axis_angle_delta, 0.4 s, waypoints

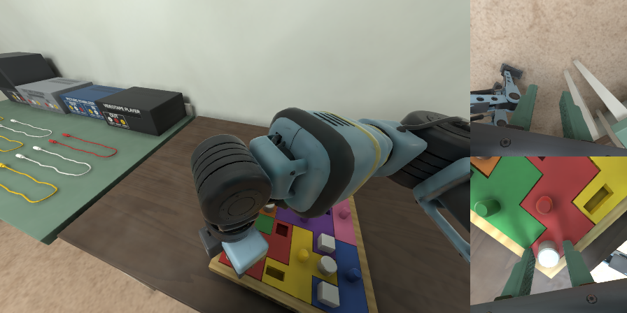R 351 -5 45, 0 -1 -100, -86 -50 0, 37. L 171 503 113, 0 -1 -100, 96 26 0, 31. Base. Head -3 40. Camera 240 -4 376, 76 -4 -65, -5 -100 0

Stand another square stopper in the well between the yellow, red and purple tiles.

right position: 0.9 -2.0 4.0; rotation: 0.96 -0.27 -0.01 0.8
left position: 0.0 0.0 0.0; rotation: 0.63 0.34 0.70 0.8
base: 0.0 0.0 0.0
head: 0.1 0.0
